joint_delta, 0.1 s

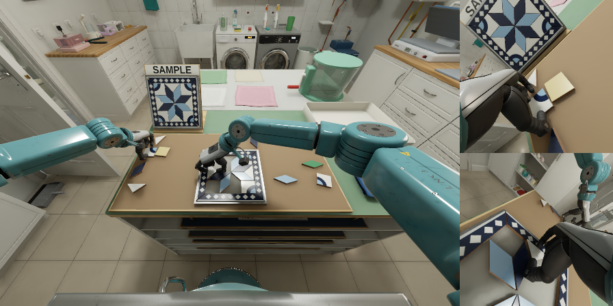R joints 83 12 -95 77 99 -47 -33, 474 64 30, -2 -1 -100, 1 100 -1, 17, tips 18 26 106, 18 69 107, 6 45 63. L joints 78 58 -90 89 54 -45 46, 584 341 22, 0 0 -100, -100 2 0, 30, tips 16 -16 107, 16 -78 107, 7 -44 74. Torso joints 308. Base. Head 0 49. Camera 146 0 511, 66 0 -75, 0 -100 0

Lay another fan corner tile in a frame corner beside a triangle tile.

R498500498503496504504485t500511496i501490496m500500500 L495497499495496505501501t499500500i500500500m500500500 B500500500 E499500
